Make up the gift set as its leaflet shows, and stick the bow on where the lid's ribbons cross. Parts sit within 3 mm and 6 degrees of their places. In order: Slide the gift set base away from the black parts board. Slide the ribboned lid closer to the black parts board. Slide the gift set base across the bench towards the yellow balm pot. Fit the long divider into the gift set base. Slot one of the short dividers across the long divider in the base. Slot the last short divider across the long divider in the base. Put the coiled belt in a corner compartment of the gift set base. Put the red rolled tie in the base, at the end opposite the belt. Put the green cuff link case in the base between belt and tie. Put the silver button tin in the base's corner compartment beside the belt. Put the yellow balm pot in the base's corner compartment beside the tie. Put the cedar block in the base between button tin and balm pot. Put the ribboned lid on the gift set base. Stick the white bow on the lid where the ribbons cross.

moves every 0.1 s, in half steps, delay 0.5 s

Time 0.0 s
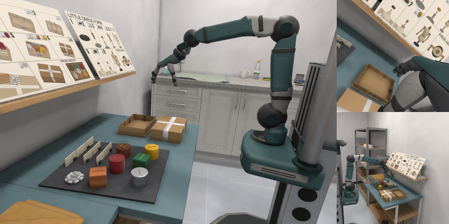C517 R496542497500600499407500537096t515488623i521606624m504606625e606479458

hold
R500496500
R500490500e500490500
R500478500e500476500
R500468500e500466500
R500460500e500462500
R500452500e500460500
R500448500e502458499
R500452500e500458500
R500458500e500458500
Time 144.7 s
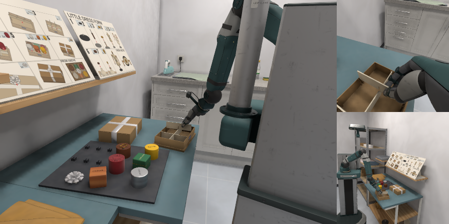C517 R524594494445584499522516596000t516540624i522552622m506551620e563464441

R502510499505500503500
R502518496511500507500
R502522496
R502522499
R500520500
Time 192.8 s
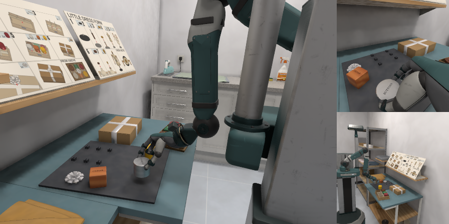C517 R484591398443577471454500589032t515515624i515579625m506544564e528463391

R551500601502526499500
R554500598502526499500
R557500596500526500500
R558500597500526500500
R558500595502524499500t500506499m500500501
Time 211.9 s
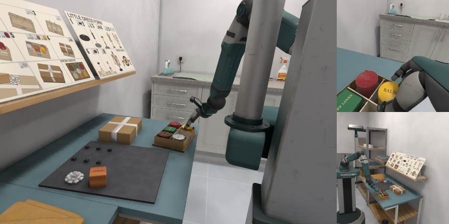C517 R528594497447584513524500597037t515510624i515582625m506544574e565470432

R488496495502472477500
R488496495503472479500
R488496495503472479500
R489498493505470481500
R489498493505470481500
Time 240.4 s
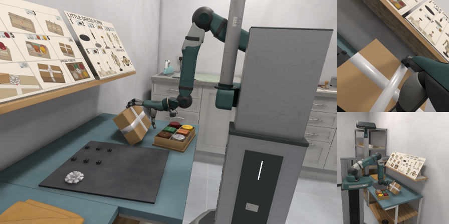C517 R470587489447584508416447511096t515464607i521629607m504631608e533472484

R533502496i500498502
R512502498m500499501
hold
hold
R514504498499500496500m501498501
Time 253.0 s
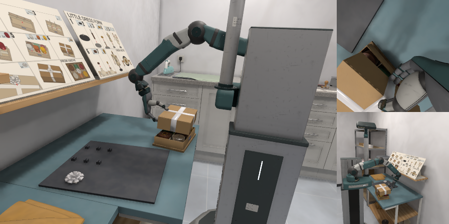C517 R497582495592533477468594509048t515515624i521577625m504579626e530484492

hold
hold
hold
hold
hold
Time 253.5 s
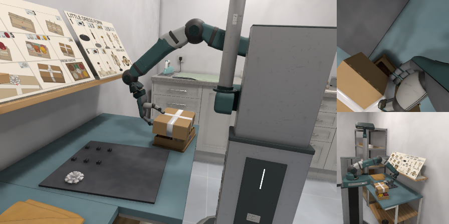C517 R493582480592534478468594509048t515515624i521577625m504579626e525484478

R509500526500506500500
R517502548500512500500
R521508556500514500500
R517512543500512500500
R511508522
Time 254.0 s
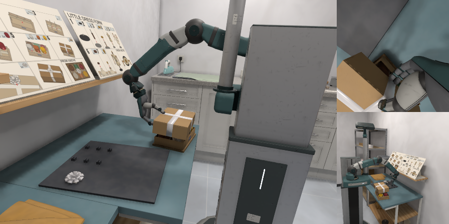C517 R493582481592534478468594509048t515515624i521577625m504579626e525484478

hold
hold
hold
R499500498
hold
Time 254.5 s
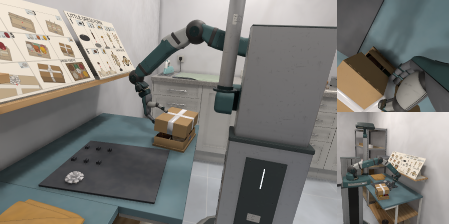C517 R497584492589534469468594512048t515515624i521577625m504579626e527484485

R500506500
R502520499
R502526499
R502524499
R500516500
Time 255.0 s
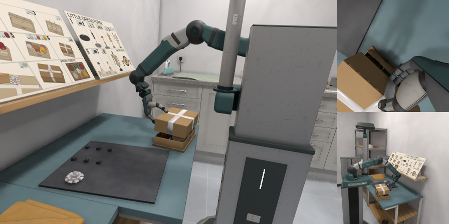C517 R497584492589534469468594512048t515515624i521577625m504579626e528485485

R500512500
R497508500499500498500
R497506500
R498506501499500496500
R498508501
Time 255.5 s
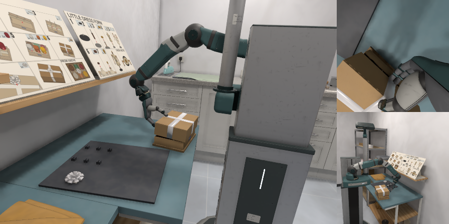C517 R497589492589534469469594512048t515515624i521577625m504579626e527488486

R498510501499500496500
R498514501499500496500
R500518500499500496500
R500522497t505523496i499488498m499489497
R500522497
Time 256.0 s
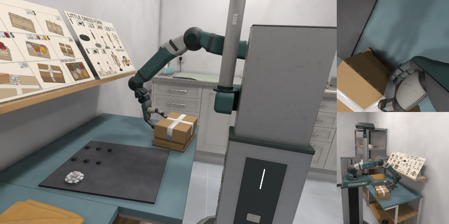C517 R497591492590531469471595511048t515515624i521577625m504579626e526491486

R499520496
R500516497501500502500
R500512497
R500508497501500502500
hold
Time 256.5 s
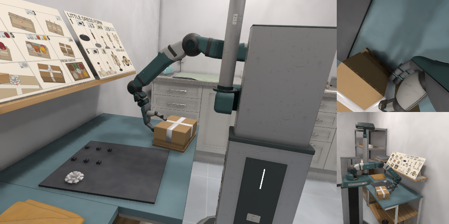C517 R496596492590529468473596510048t515515624i521577625m504579626e525497487

Rt501522496i500487498
hold
hold
Rt500511499i500493499m500495499
Rt501500500i500500499m500499500
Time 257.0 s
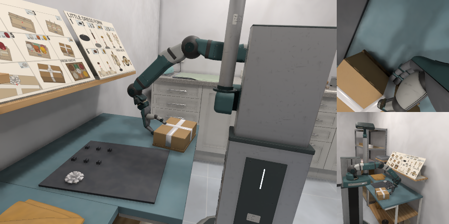C517 R496599492590530468472595511048t517515625i521577625m504579626e524500486

Rt500498500i500502500m500502500
Rt500496500i500504500m500505500
Rt500495500i500507501m500507500
Rt499496500i500507500m500507499
Rt499498500i500506500m501507499
Rm501507499
R497500503i501505500m501508499
R491498505
R491496505m501508500
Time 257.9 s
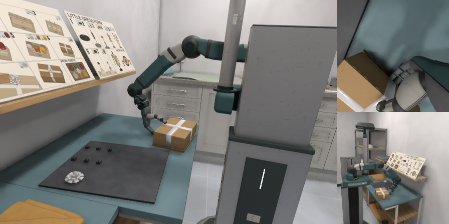C517 R496599492590530468472595511056t516510625i521582626m504581626e524500486

Ri500501500
Rt500501500i500498500m500506500
hold
Ri500498500
R497490503504502505500
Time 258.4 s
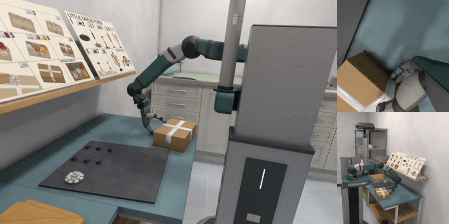C517 R495599492590530468472595511062t515509625i521587626m504584625e524500486

R490470503509508514500m499504501
R488452505514512520500m499499501
R493444504518516524500m500495501
R494446502517518527500m500495500
R490450501517518527500m500496500
R483458498516518528500
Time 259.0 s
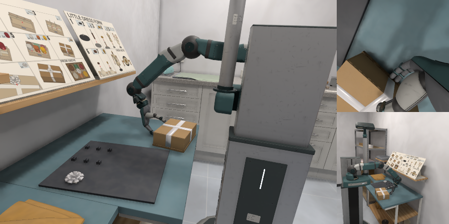C517 R495598492589532468471595512062t515509625i521585626m505589625e524499486

R473468496516516528500
R468476496514516530500
R466482497513518531500
R469486497513518531500
R469488497511518532500
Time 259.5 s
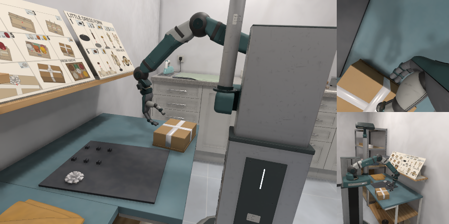C517 R491585493575555463454583531060t515509625i521585626m504585626e531475484

R469492497509518532500
R469494497509516532500
R471496496507516533500
R469496494507518533500
R469496494504518533500
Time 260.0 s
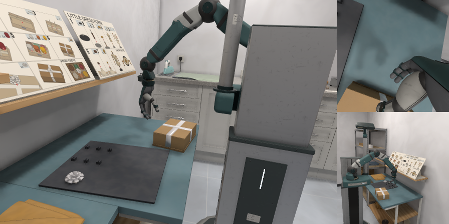C517 R482580492550577461440563549060t515509625i521585626m504584626e538462481

R468496496504516533500
R466500497503516534500
R466502497500516534500
R465502495500514534500
R462500495498514535500
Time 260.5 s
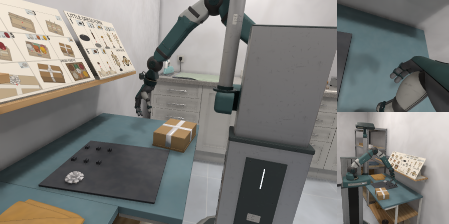C517 R473579491518591462434540563060t515509625i521585626m504584626e542456478

R459502495497514537500
R455502496497512537500
R454504494496510532500
R455502496495508528500
R466500497497506521500
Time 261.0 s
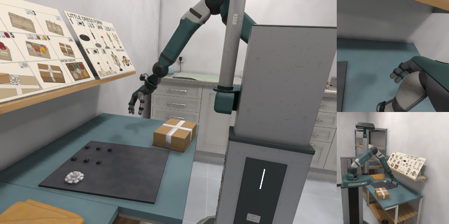C517 R462579490485592463434518573060t515509625i521585626m504584626e542455476

hold
R497500500
hold
hold
B497500502
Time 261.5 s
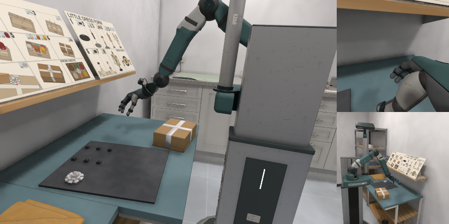C517 R449579489455581463439502579060t515509625i521585626m504584626e537462476

B488500506
B475500512
B462499518
B452499524
R500500497 B444499527
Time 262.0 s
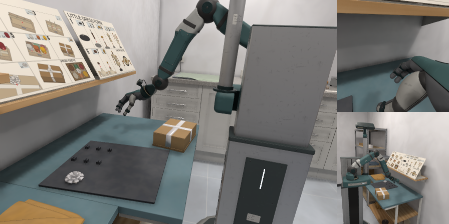C517 R447579489451579463440500580060t515509625i521585626m504584626e536464476

B438498529
B435498531
B436498530
R501498502500500500500 B439498528
B446499525
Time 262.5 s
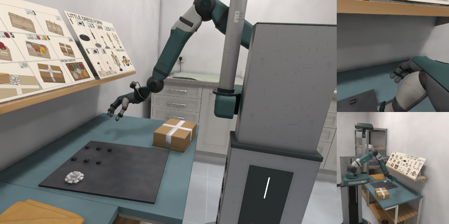C517 R441579466453579460436500577060t515509625i521585626m504584626e530464458

B455499520
B466499516
R501500504 B479500510
hold
hold
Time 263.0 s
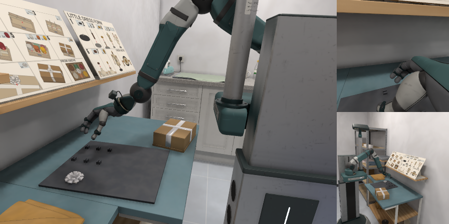C517 R432579416457579456428500569060t515509625i521585626m504584626e521464418

hold
hold
hold
R500500500
hold
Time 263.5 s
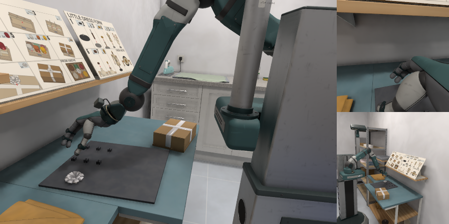C517 R429579393460579454425500566060t515509625i521585626m504584626e519463399

hold
hold
hold
R500520503
R501542504
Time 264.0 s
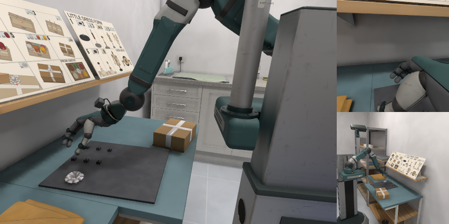C517 R429579393460579454425500566060t515509625i521585626m504584626e519464399

R501562504
R503572503
R501564502
R501548502
R501524502
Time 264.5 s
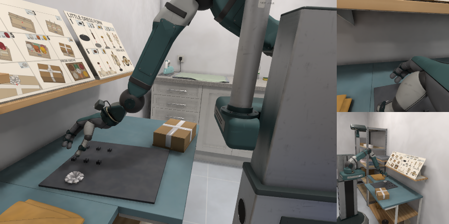C517 R429582393460579454425500566060t515509625i521585626m504584626e518465400

hold
R501500502500500500500
hold
hold
Rt500498500i499503500m500495498
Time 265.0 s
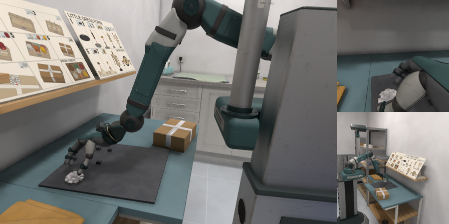C517 R429597394460579454425500566060t515509625i521585626m504584626e511477400

Rt499491501i497510501m500481489
Rt500484500i496515500m501463468
Rt500482498i495514498m502466460
Rt500487497i496511497m502481463
Rt500493498i498506498m501495479
hold
Ri500501500m500500497
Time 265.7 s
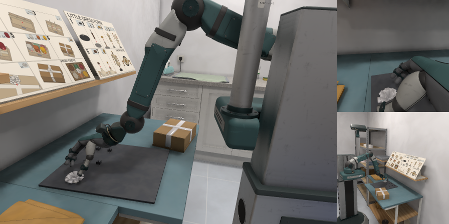C517 R430597394460579454425500566061t515507625i520589626m504577622e511478400

Rm500500498
hold
R500502500t500508502i500495502
R501516502t500517502i500488502
R500534503t500516501
